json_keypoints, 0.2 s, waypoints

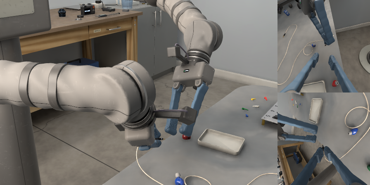R 644 -24 884, -20 65 -73, 48 -58 -65, 3. L 670 45 888, 13 -66 -74, -90 23 -37, 34. Camera 973 -525 1251, -55 74 -39, 80 59 0
{"right": {"points": [668.0, -102.4, 971.9, 638.0, -17.5, 891.7, 649.1, -31.0, 876.6]}, "left": {"points": [654.3, 124.5, 977.1, 645.7, 51.4, 878.5, 694.4, 39.0, 898.3]}}

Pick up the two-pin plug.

{"right": {"points": [668.0, -103.5, 971.2, 638.7, -18.7, 890.8, 648.3, -30.3, 877.6]}, "left": {"points": [654.2, 127.5, 988.3, 640.5, 60.0, 886.3, 694.2, 63.0, 891.5]}}
